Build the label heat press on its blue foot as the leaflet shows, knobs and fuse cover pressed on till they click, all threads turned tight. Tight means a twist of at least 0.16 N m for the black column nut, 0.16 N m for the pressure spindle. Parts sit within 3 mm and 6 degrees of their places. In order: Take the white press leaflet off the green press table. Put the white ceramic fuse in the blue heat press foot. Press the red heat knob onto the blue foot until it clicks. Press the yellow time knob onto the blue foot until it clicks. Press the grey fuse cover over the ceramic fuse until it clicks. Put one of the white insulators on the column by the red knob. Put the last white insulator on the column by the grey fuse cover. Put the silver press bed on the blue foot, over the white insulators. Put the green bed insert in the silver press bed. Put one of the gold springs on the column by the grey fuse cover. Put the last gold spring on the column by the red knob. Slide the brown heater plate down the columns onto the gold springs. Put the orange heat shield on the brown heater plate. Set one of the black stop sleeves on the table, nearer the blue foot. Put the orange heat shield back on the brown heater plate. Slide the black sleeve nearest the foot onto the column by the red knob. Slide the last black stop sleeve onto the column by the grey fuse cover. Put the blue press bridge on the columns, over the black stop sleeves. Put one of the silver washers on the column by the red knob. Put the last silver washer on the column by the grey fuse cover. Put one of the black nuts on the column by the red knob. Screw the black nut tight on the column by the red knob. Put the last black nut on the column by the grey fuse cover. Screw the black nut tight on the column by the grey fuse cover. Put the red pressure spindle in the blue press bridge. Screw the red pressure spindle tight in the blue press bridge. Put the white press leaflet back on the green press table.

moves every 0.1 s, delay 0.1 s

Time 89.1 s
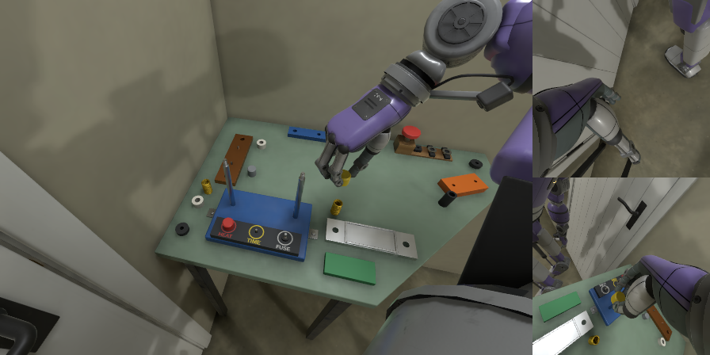C550 R530577314501600500406500466016t514532624i524562625m506563625r489543556e612518283 L458727151528576442557438446096t515512623i521394624m504394625r487393622e470602163 E458550

R446511493500494501500
R449518494500494501500
R454528495500493501500t502515495i498491497m500494497
R461537496501493501500
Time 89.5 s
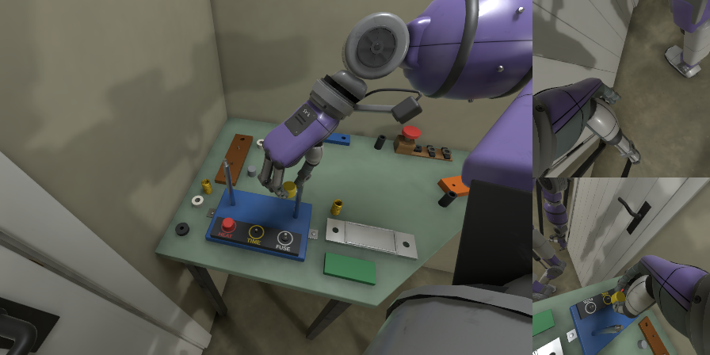C550 R508583311501600500409500458016t514532624i524563625m506563625r489543556e601525305 L458727151528576442557438446096t515512623i521394624m504394625r487393622e470602163 E458550

R470544497501494501500
R480547498500495500500t503518494i499490497m500493498
R488544499500496500500t503519493i499489496m500492497
R495536500501497500500t503520493i498489496
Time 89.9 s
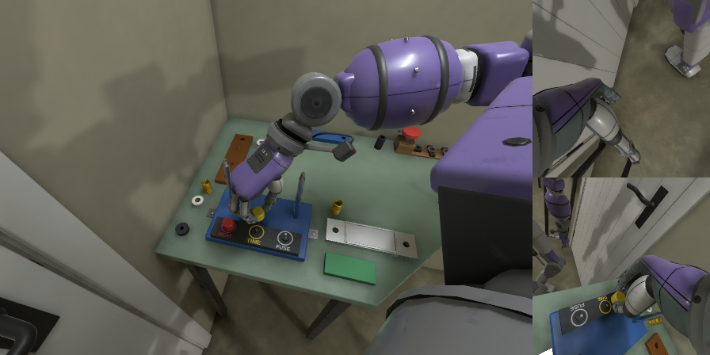C550 R496601310501600499413500450016t515532624i524563625m506563625r489543556e588536318 L458727151528576442557438446096t515512623i521394624m504394625r487393622e471602163 E458550

R499523500501498500500t503519493
R500511500t502515495i498491497m500494498
Rt502511497i499492498m500496499
hold
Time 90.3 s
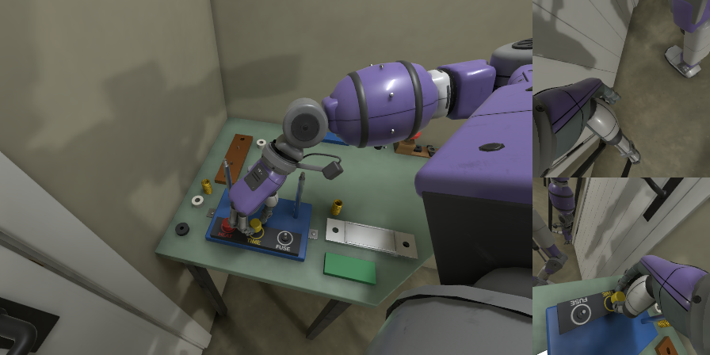C550 R495609310500600500415500448016t515532624i524563625m506563625r489543556e584540320 L458727151528576442557438446096t515512623i521394624m504394625r487393622e470602163 E458550

hold
hold
R501502500500500501500t501510497i498493498
R501505500m501497499
R501507501t501509497
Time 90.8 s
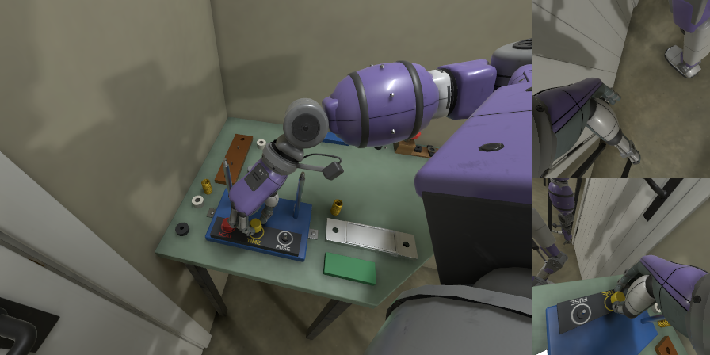C550 R495610310500600500415500448017t515531624i524563625m506563625r489543556e585540320 L458727151528576442557438446096t515512623i521394624m504394625r487393622e471602163 E458550

R500508500
R500509500
R500508500t501512496m500496498
R500505500i499492497
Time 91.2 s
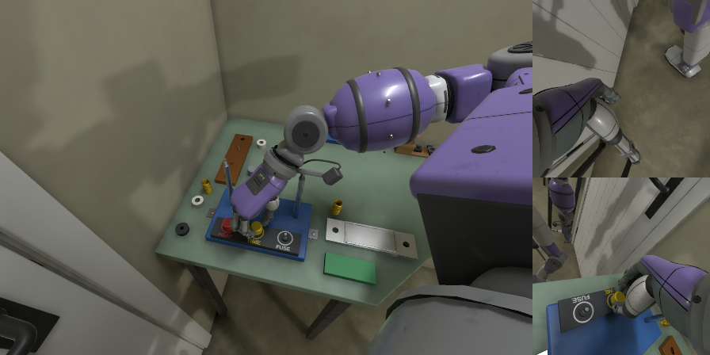C550 R495614310500600500415500448017t515531624i523563625m507564625r489543556e584542320 L458727151528576442557438446096t515512623i521394624m504394625r487393622e471602163 E458550

Rt502513496m500495498
Rt502514496i499491497
Rt502516495i498490497m499493498
Rt503520493i498488496m499491497
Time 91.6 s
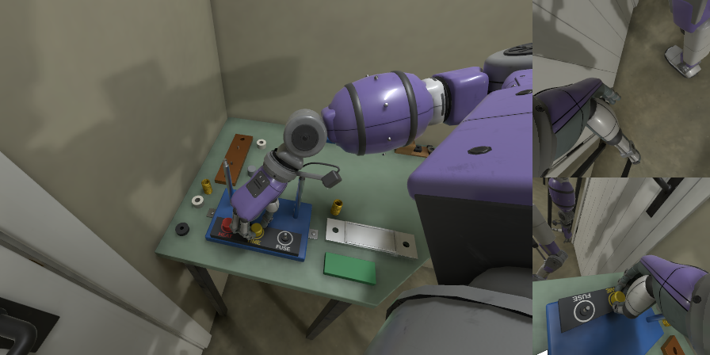C550 R495614310500600500415500448017t515532623i524563625m507564625r489543556e584542320 L458727151528576442557438446096t515512623i521394624m504394625r487393622e471602163 E458550

Rt503525490i497485494m499489495
Rt503526489m500489495
R500503500t503527489i497484494m500488495
R500506500
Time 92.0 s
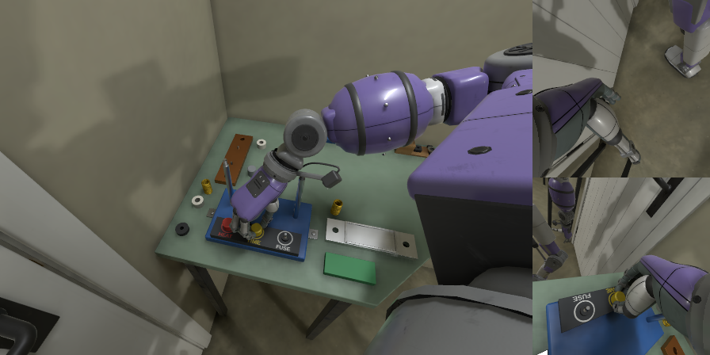C550 R495614310500600500415500448015t515532623i523562625m506563624r489543556e584542320 L458727151528576442557438446096t515512623i521394624m504394625r487393622e471602163 E458550

R500508500
R500510500t504531486i498482493m500487494
R500512500t505535483i498480492m500485493
R501512501t505538481i497479492m499484493
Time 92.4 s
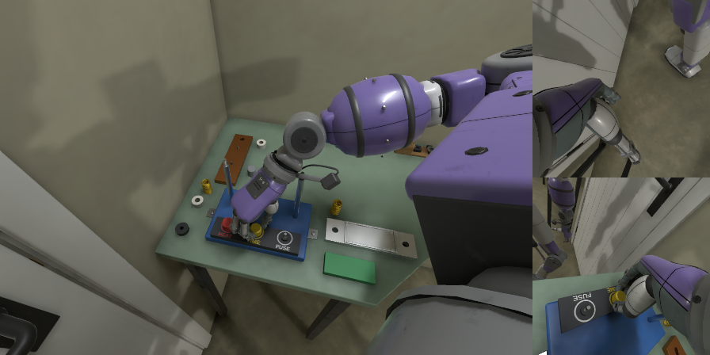C550 R495616310499600500415499448014t515533623i523561624m506562624r489543556e583543321 L458727151528576442557438446096t515512623i521394624m504394625r487393622e470602163 E458550

R501512500i496482493m499483492
hold
hold
R501507500
R501503500
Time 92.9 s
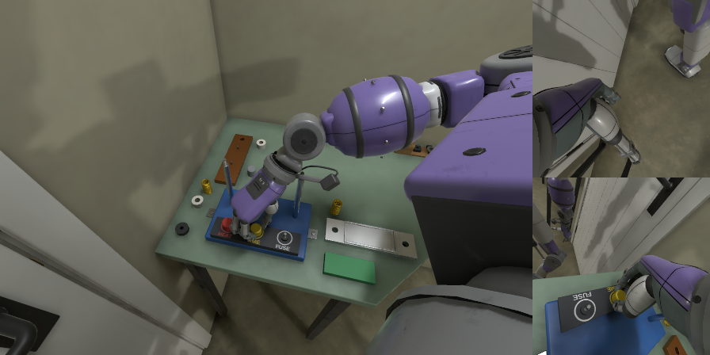C550 R495616310499600500415499448013t516533623i525561624m506562624r489543556e583543321 L458727152528577442557438446096t515512623i521394624m504394625r487393622e470602163 E458550

R500499500
R500496499
R500496499
hold
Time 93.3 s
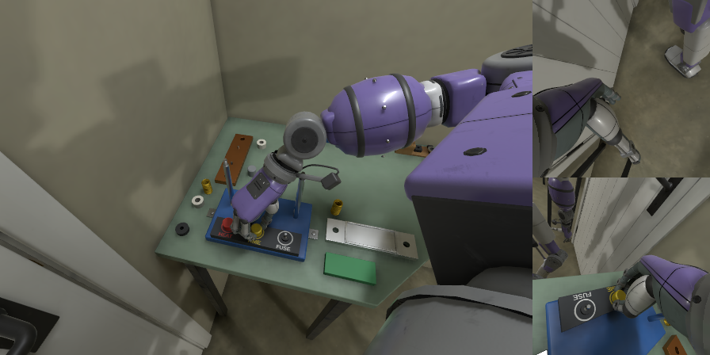C550 R495616310499600500415500448014t516533623i525561625m506562625r489543556e584542320 L458727151528576442557438446096t515512623i521394624m504394625r487393622e471602163 E458550

hold
R500498500t502520493i498490497m499490496
R500500500t501500500i500499500m500499500
Rt500499500i500501500m500501500
Rt500499500i500502500m501502500
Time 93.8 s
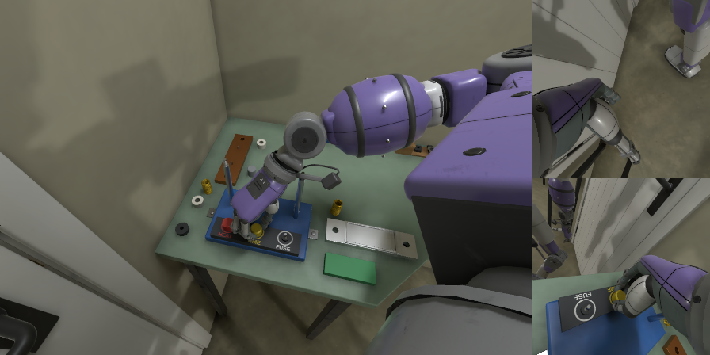C550 R495616310499600500415499448016t516531624i525562625m506563625r489543556e584542320 L458727151528576442557438446096t515512623i521394624m504394625r487393622e470602163 E458550

Rt500499500i500502500m500502500
Ri500503500m500503500
Rt500491500i500509500m500509500r500499504
R500499500t500489500i499512500m500511500r501498506
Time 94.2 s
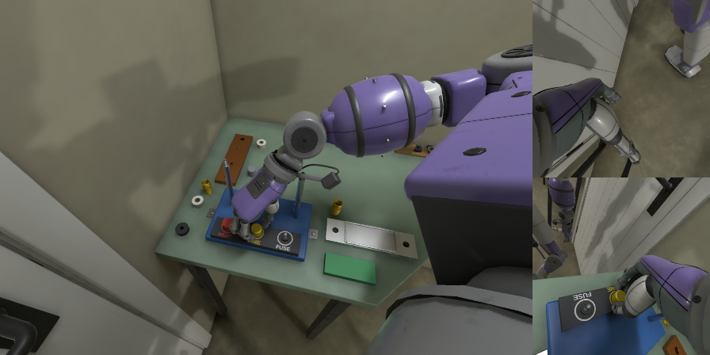C550 R495616310499600500415500448021t516530624i525566625m506566625r489543556e584542320 L458727151528576442557438446096t515512623i521394624m504394625r487393622e470602163 E458550

R500490500t499491500i499507500m500507500r501497507
R500478502500499500500m500502500r500499505
R498466509500497500500r500500504
R497458516500495500500e498487503
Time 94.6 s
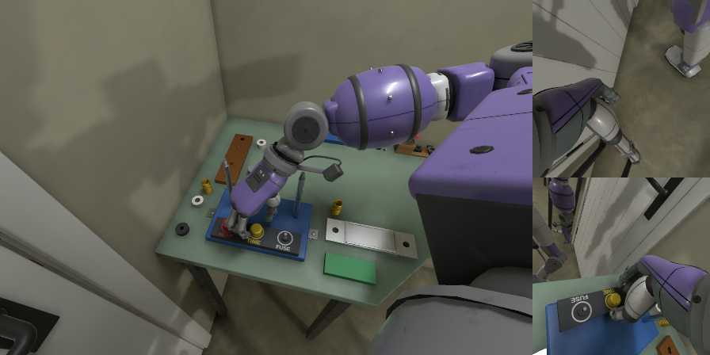C550 R495609311500600500415500447040t515520624i524575625m506575625r490540564e584541320 L458727151528576442557438446096t515512623i521394624m504394625r487393622e470602163 E458550

R496453523500493500500r500500502
R495451527500492500500
R494452529500491499500
R493455532500490499500
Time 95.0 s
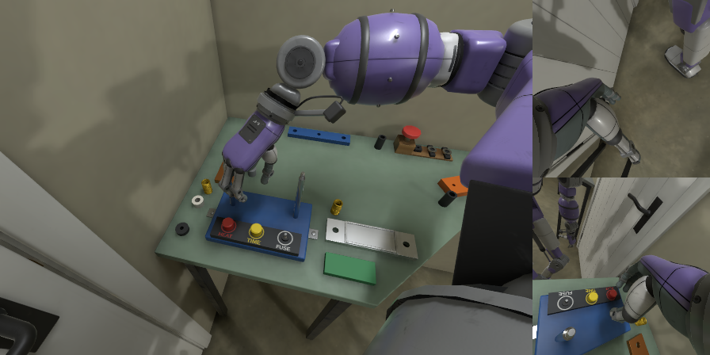C550 R493589321499600501421500438040t515519624i524574625m506575625r490540566e583536322 L458727151528576442557438446096t515512623i521394624m504394625r487393622e471602163 E458550

R492461538500489499500
R492472542500488499500
R492490542500488500500
R493508539500489500500
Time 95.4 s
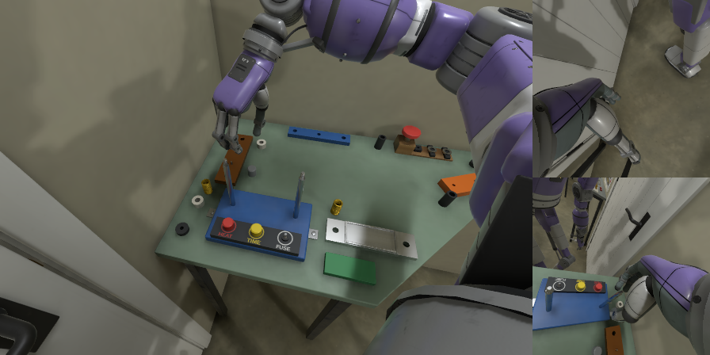C550 R490575339499600500434499425040t515519624i524574625m506575625r490540566e569537329 L458727151528576442557438446096t515512623i521394624m504394625r487393622e471602163 E458550

R494528536500490499500e469508510
R494542533500491499500
R494550529501492499500
R495553524501493499500
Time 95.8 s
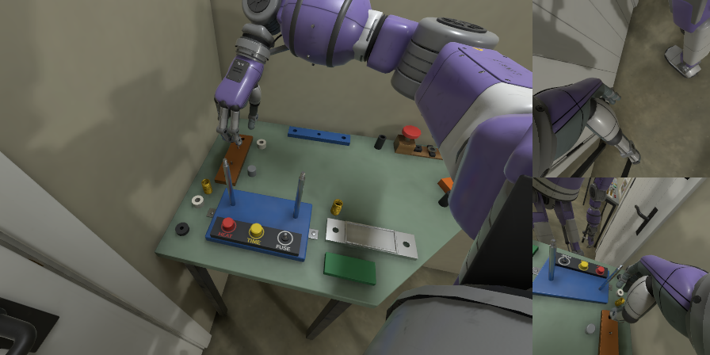C550 R488586351499600499444499417040t515519624i524574625m506575625r490540566e559540332 L458727151528576442557438446096t515512623i521394624m504394625r487393622e471602163 E458550

R497554520501494499500
R498551516501495499500
R498542511502497500500
R499532508502498500500e484509499
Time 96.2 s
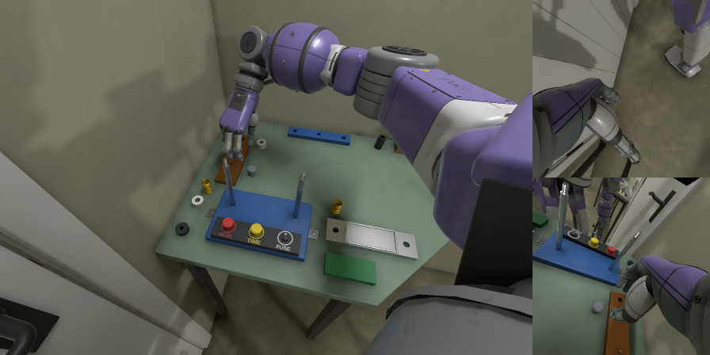C550 R486609360500600499452499413040t515519624i524574625m506575625r490540566e545550332 L458727151528576442557438446096t515512623i521394624m504394625r487393622e471602162 E458550

R500518504
hold
hold
hold
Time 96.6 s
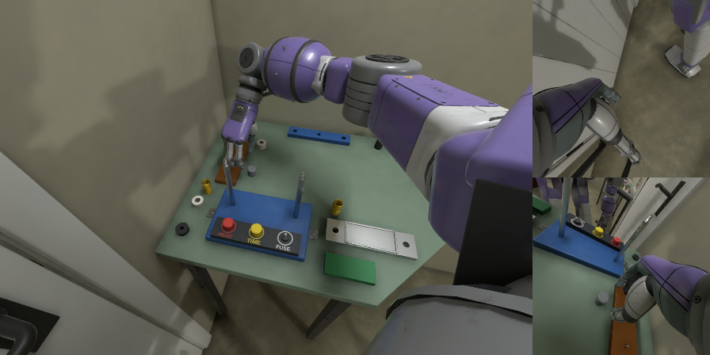C550 R486613361500600500452500412040t515519624i524574625m506575625r490540566e542551332 L458727151528576442557438446096t515512623i521394624m504394625r487393622e470602163 E458550

R509507496
R516513492
R514514493
R505513498
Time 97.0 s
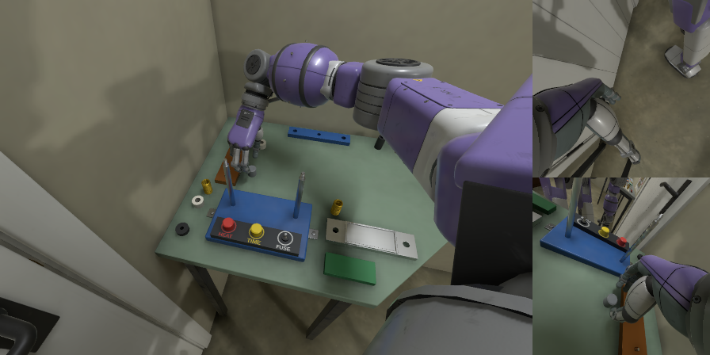C550 R490617359500600500452500412040t515519624i524574625m506575625r490540566e547552332 L458727151528576442557438446096t515512623i521394624m504394625r487393622e470602163 E458550

R500513500
R499512500
R500508500
hold
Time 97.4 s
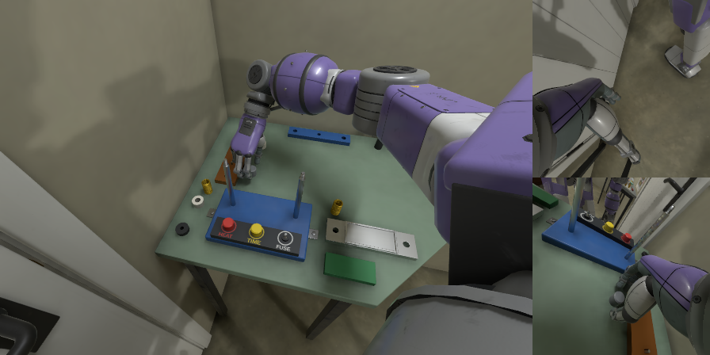C550 R491622358500600500452500412040t515519624i524574625m506575625r490540566e546555331 L458727151528576442557438446096t515512623i521394624m504394625r487393622e470602163 E458550

R500500500
hold
Rt500502500i499497500m500498500
Rt500508500i499492500m500492500
Rt500511500i500489500m500489500
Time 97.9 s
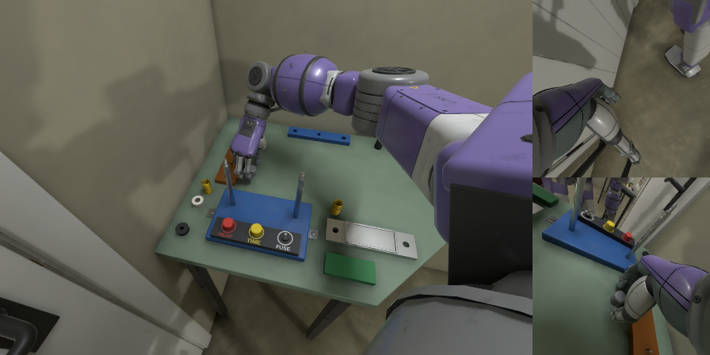C550 R491622358500600500452500412038t515520624i524573625m506573625r490540566e546555331 L458727151528576442557438446096t515512623i521394624m504394625r487393622e470602163 E458550

Rt500503500i500499500m500499500
Rt502516496i499492498m500493498r500500498
Rt500501500i500497500m500496500r501500500
Rt500501501m500496501r500500501
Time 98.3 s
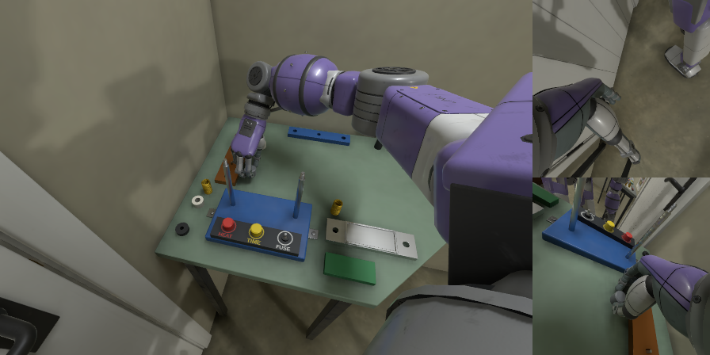C550 R491622358500600500452500412018t516532623i523564625m506565625r490540565e547555331 L458727151528576442557438446096t515512623i521394624m504394625r487393622e470602163 E458550

Rt500506499i500497499m500497499r500500501
Rt503525490i498491496m499492495r500500497
Rt504535483i498486494m499486492
Rt503529487m499487494
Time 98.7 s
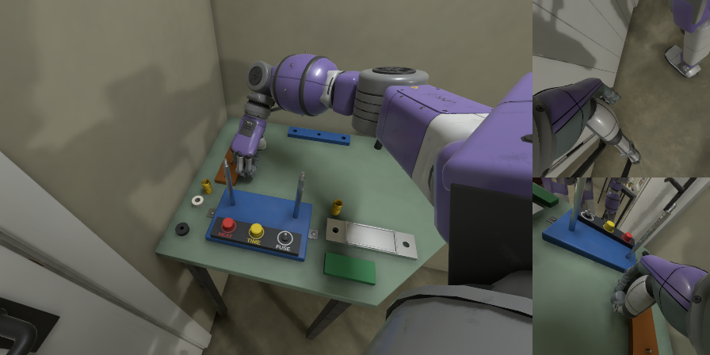C550 R491622358500600500452500412015t516534623i523564625m506564624r490540564e547555331 L458727151528576442557438446096t515512623i521394624m504394625r487393622e470602163 E458550

Rt503530486i498483494m500484493r500500497
hold
Rt503528486m500485493r500500497
Rt502526488i497486495m499487494r500500497
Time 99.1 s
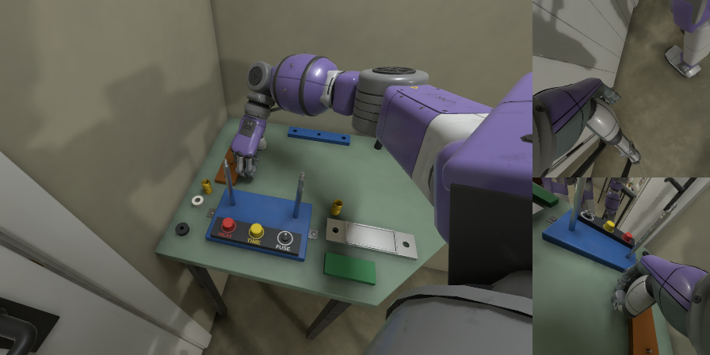C550 R491622358500600500452500412014t516534623i525563625m506564624r490540561e547555331 L458727151528576442557438446096t515512623i521394624m504394625r487393622e470602163 E458550

R500498500t502522491i497488496m499488495
R500489499t502520492m500489495r500501498
R502479498t502519493i498489497m500490496r500501498
R504476495
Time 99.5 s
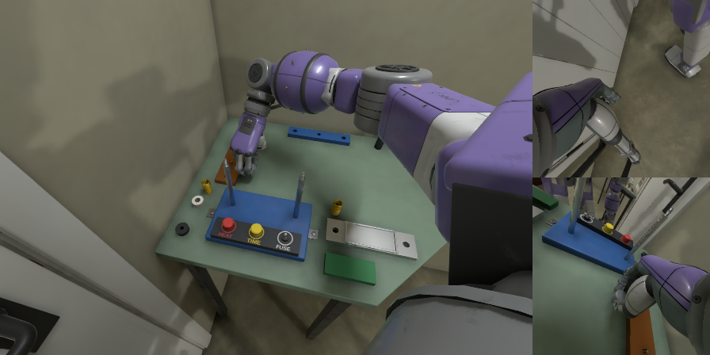C550 R491618358500600501452500412015t516534623i524564625m506564624r490541557e549553331 L458727151528576442557438446096t515512623i521394624m504394625r487393622e471602163 E458550

R506480493t501518493r499501499
R504488495i498490496m500491496
Rr500502499
Rt501520492i498489496m500490496
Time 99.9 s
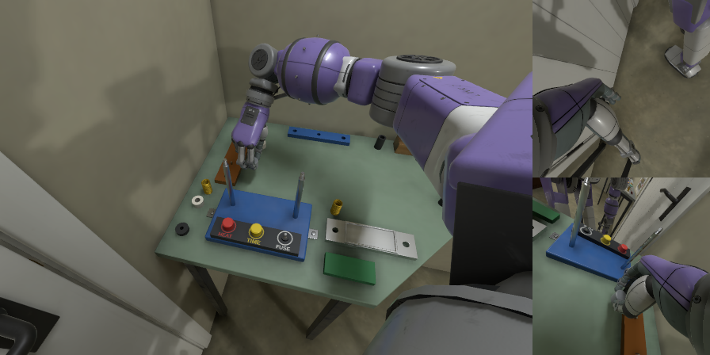C550 R493612356500600501452500412015t516534623i524564625m506564624r489542556e553550331 L458727151528576442557438446096t515512623i521394624m504394625r487393622e470602163 E458550

Rt502523490i498487496m500488495
Rt502526488i498486495m499487494 B500500499
Rt503528488i497483495m499484494 B499500492
B498501479
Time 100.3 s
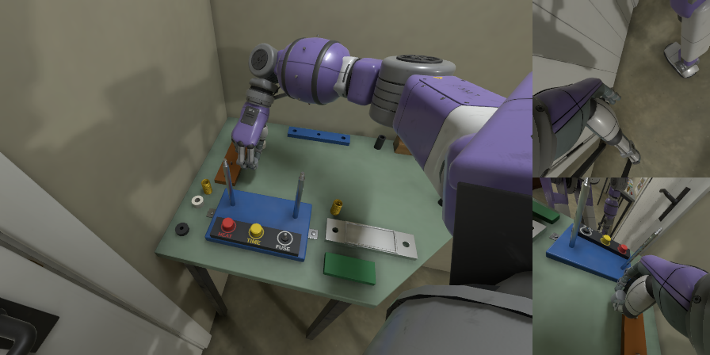C550 R493612356500600500452500412014t516534623i524564625m506564624r490543556e553550331 L458727151528576442557438446096t515512623i521394624m504394625r487393622e471602163 E458550

Rm500485494 B498503464
Rt502525490i498485495m500487495 B497504451
Rt501520493i499488496m500490496 B496505440
Rt501516495i499490497m500492497 B496505431
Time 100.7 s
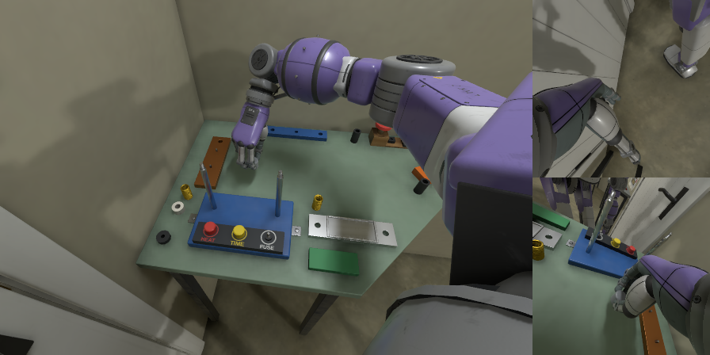C550 R493612356500600500452500412015t516533623i523563625m506563625r490543556e550550332 L458727151528576442557438446096t515512623i521394624m504394625r487393622e472602162 E458550

Rt500514495i498492497m500493497 B496505427
Rt500512497i498494498m500494498 B495505425
Rt500510497m500495498 B495506427
Rt501513496i499493498m500494498 B496505432
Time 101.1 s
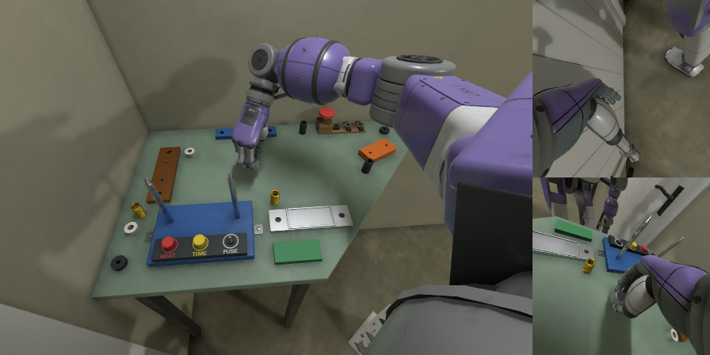C550 R493612356500600500452500412016t515532624i523563625m506563625r490543556e553550331 L458727151528576442557438446096t515512623i521394624m504394625r487393622e470602163 E458550

Rt501514495 B496505440
Rt501515495 B497504452
Rt501515495i499492498m500493497 B498502465
Rt502517494i499491497m500492496 B499501479
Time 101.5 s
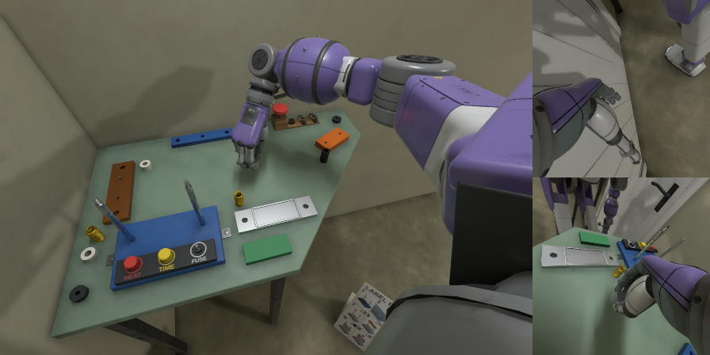C550 R493612356500600500452500412016t515533624i524563625m506564625r490543556e553551331 L458727151528576442557438446096t515512623i521394624m504394625r487393622e471602163 E458550

hold
Rm500492497
Rt502518494i498491497
Rt502519493i498490497m499491497
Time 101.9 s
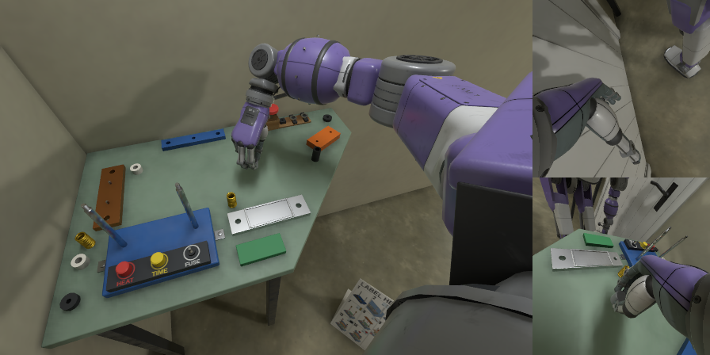C550 R493612356500600500452500412016t515533623i524563625m507564625r490543556e553551331 L458727151528576442557438446096t515512623i521394624m504394625r487393622e470602163 E458550

hold
hold
E505500
E526500
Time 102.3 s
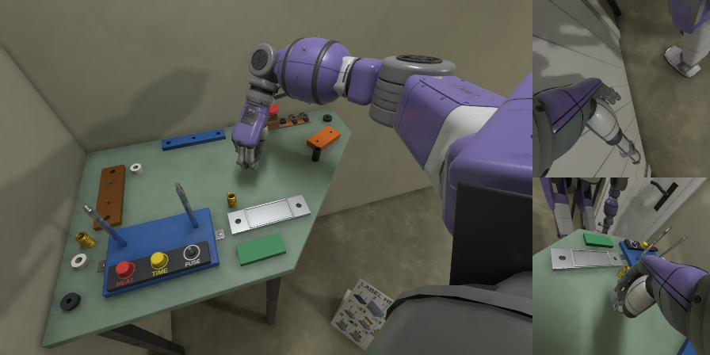C550 R493612356500600500452500412015t516533623i524563625m506563625r490543556e553551331 L458727151528576442557438446096t515512623i521394624m504394625r487393622e470602163 E458550

E557500
E584500
E594500
E580500
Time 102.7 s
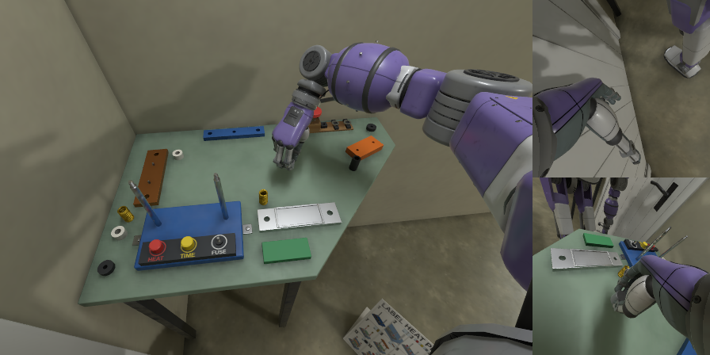C550 R529612353500600500429500429015t516533623i524563625m506563625r490543556e580551312 L438727166511576436540438432096t515512623i521394624m504394625r487393622e453602174 E475550

hold
hold
hold
hold
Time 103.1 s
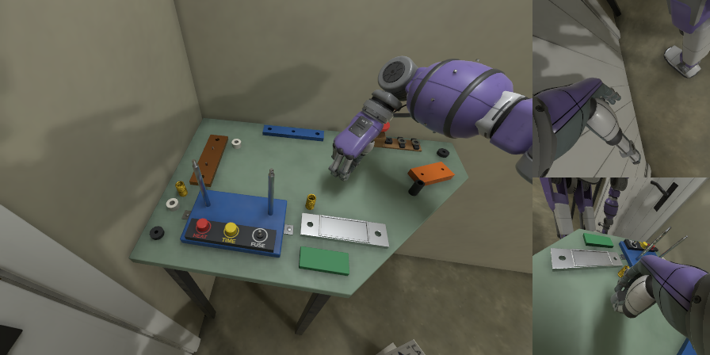C550 R549612346500600500418500442015t516533623i524563625m506563625r490543556e593551297 L428727178500576436528438427096t515512623i521394624m504394625r487393622e444602183 E484550

hold
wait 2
R493480495500505500500t501517494
R485460489500509500500
R480451484500511500500
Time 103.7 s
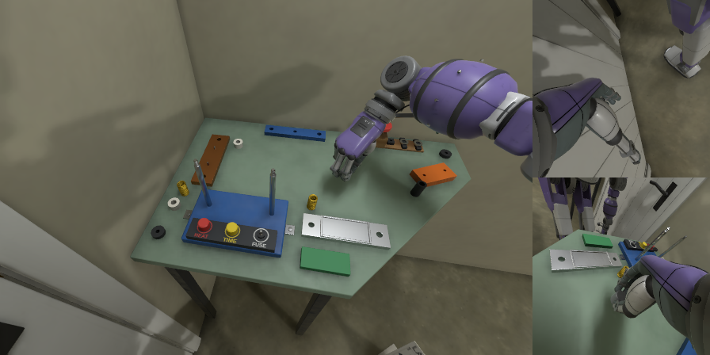C550 R549609345500600500417500445015t516533623i524563625m506563625r490543556e594550296 L428727178500576436527438426096t515512623i521394624m504394625r487393622e444602183 E484550

R476456482500511500500t501516495i498491497m501492497
R473458480500511501500t501515495
R470461478499511501500e510485494
R468464476499511501500i499492497m500493497
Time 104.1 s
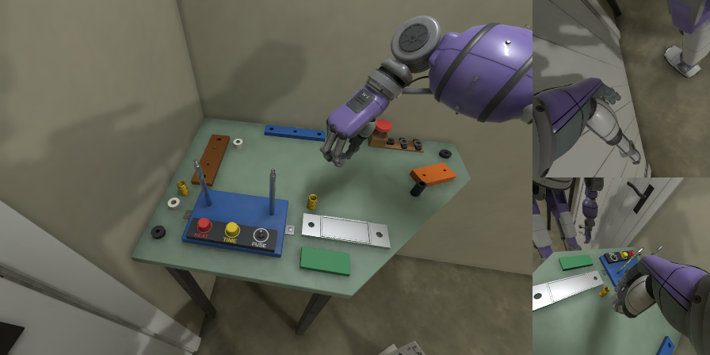C550 R537588337500600501408501461016t515533624i523563625m507563625r490543556e602542291 L428727178500576436527438426096t515512623i521394624m504394625r487393622e444602183 E484550

R466468475499511500500
R463473473500511500500
R461481472500512501500
R459490470499514501500t502518493i498490497m499491496
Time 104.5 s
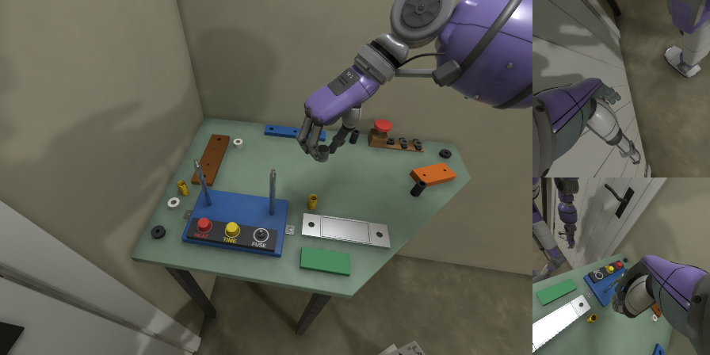C550 R522575326501600501403501476016t515533624i524563625m507564625r490543556e602538292 L428727178500576436527438426096t515512623i521394624m504394625r487393622e444602183 E484550

R459500469499514501500t502519493
R462515471500514501500e492503507
R467529475500514501500t502521492i498488496m500490496
R474540481500513501500
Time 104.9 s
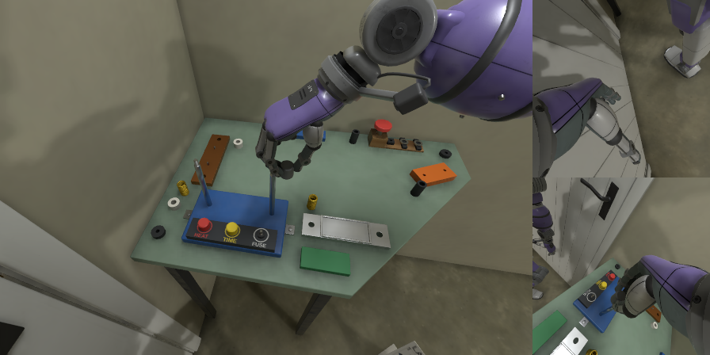C550 R506578314501600501400501497015t516533623i523563625m506563625r490543556e599540295 L428727178500576436527438426096t515512623i521394624m504394625r487393622e444602183 E484550

R482546487499511501500
R489548492500509500500
R494546495500508500500
R497538497500506500500t502520493i498489497
